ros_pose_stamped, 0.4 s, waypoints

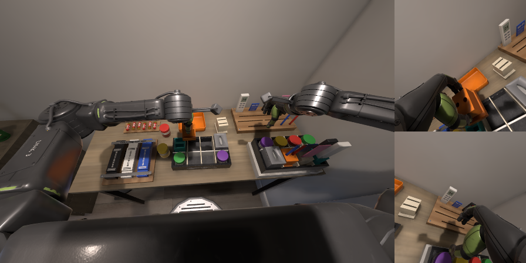R 427 -319 201, 0 0 -100, 97 -25 0, 57, tips 15 11 125, 24 83 126, 6 83 126, -10 40 66, -22 39 59. L 432 13 186, 0 1 -100, -100 1 0, 51, tips 15 -8 124, 24 -74 125, 6 -74 125, -10 -43 56, -22 -42 51. Base. Head -3 56. Camera 94 -6 620, 56 -3 -83, -6 -100 0
right_pose: {position: {x: 0.4268, y: -0.3193, z: 0.2008}, orientation: {x: 0.792, y: 0.611, z: 0.000, w: 0.001}}
right_gripper: {position: 0.0571}
right_thumb: {thumb_x: 0.0152, thumb_y: 0.0107, thumb_z: 0.1246}
right_index: {index_x: 0.0238, index_y: 0.0828, index_z: 0.1255}
right_middle: {middle_x: 0.0062, middle_y: 0.0828, middle_z: 0.1256}
right_ring: {ring_x: -0.0100, ring_y: 0.0402, ring_z: 0.0658}
right_little: {little_x: -0.0217, little_y: 0.0388, little_z: 0.0592}
left_pose: {position: {x: 0.4316, y: 0.0126, z: 0.1860}, orientation: {x: -0.704, y: 0.710, z: 0.003, w: 0.002}}
left_gripper: {position: 0.0505}
left_thumb: {thumb_x: 0.0155, thumb_y: -0.0081, thumb_z: 0.1245}
left_index: {index_x: 0.0236, index_y: -0.0736, index_z: 0.1255}
left_middle: {middle_x: 0.0060, middle_y: -0.0738, middle_z: 0.1253}
left_ring: {ring_x: -0.0104, ring_y: -0.0426, ring_z: 0.0561}
left_little: {little_x: -0.0219, little_y: -0.0416, little_z: 0.0511}
base: {forward: 0.0000, left: 0.0000, turn_left: 0.000}
head: {pan: -0.060, tilt: 0.973}

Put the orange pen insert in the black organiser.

right_pose: {position: {x: 0.4267, y: -0.3194, z: 0.2006}, orientation: {x: 0.791, y: 0.611, z: 0.000, w: 0.002}}
right_gripper: {position: 0.0570}
right_thumb: {thumb_x: 0.0154, thumb_y: 0.0108, thumb_z: 0.1246}
right_index: {index_x: 0.0238, index_y: 0.0834, index_z: 0.1255}
right_ring: {ring_x: -0.0101, ring_y: 0.0401, ring_z: 0.0656}
right_little: {little_x: -0.0209, little_y: 0.0395, little_z: 0.0594}
left_pose: {position: {x: 0.4022, y: -0.0692, z: 0.1838}, orientation: {x: -0.702, y: 0.712, z: 0.003, w: 0.002}}
left_gripper: {position: 0.0359}
left_thumb: {thumb_x: 0.0162, thumb_y: -0.0313, thumb_z: 0.1224}
left_index: {index_x: 0.0224, index_y: -0.0615, index_z: 0.1231}
left_middle: {middle_x: 0.0063, middle_y: -0.0637, middle_z: 0.1226}
left_ring: {ring_x: -0.0102, ring_y: -0.0425, ring_z: 0.0562}
left_little: {little_x: -0.0212, little_y: -0.0408, little_z: 0.0517}
head: {pan: -0.060, tilt: 0.971}
